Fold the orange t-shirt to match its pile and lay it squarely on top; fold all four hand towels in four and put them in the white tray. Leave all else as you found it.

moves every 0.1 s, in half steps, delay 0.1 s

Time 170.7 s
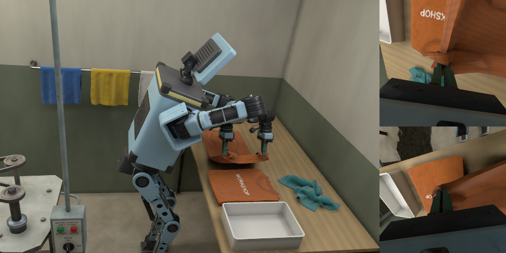C528 R578753646504595468487532594003e589658600 L633753654506594468486533593008e579715727

R505476460493500499500e483482472 L506476462493500499500
R505484469493500499500 L505482469493500499500
R505488477494500500500 L504484476
R503494489 L501494487
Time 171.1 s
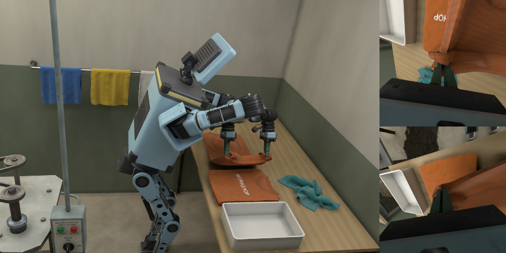C528 R579748638505593463487537592003e586655594 L634748646506593463486538592008e579712721

R501496496 L501498496499500499500
R500500500499500499500
R500500500
hold
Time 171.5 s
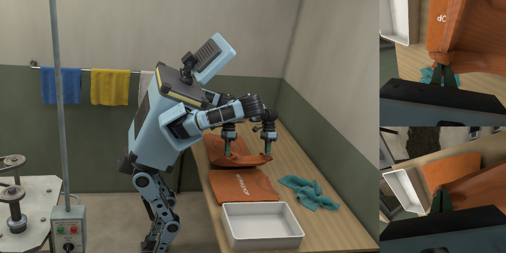C528 R580748637505592462487538591003e586655594 L634748645506592462486538591008e579712721

hold
hold
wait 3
R500498503 L500498503
R500492511504500501500 L499492513504500501500
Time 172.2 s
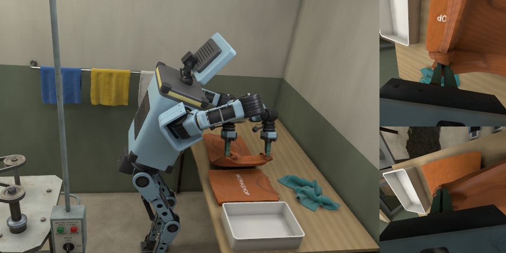C528 R580748637505592462487538591003e586655594 L634748645506592462486538591008e579712721

R499486524509500503500 L498484523509500503500
R498478537513500501500 L496478535513500501500
R497472547516500501500 L497474547516500501500
R495472554517500503500e494488503 L497472555517498503500
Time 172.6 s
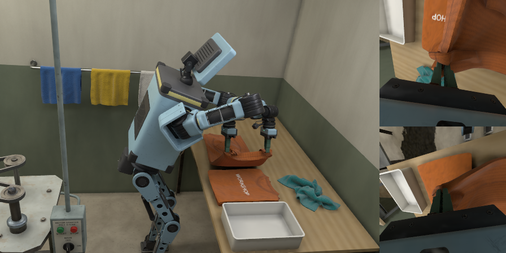C528 R579743645504595470486530594003e585654594 L633743653505595470486530594008e580708724

R495474557518500504500e496490507 L494474558518498504500
R497478558518500504500 L495478559520500502500
R495480559518502504500 L495480559520500502500
R493484560518500504500 L493486560518500504500
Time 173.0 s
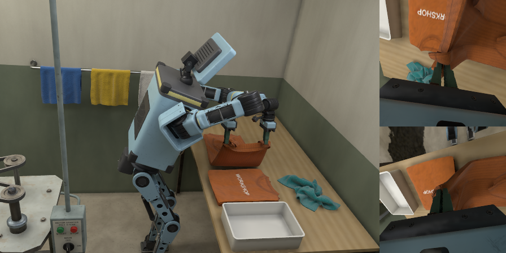C528 R578738657502599484486516598003e585653596 L632738665503599484485516597008e581704729

R494486558518500501500 L494486558518500504500
R495490548516500501500e502498513 L495490548516500504500
R496494535511500503500e500498511 L496492535511500503500
R498496520507500501500 L498496520e502490510
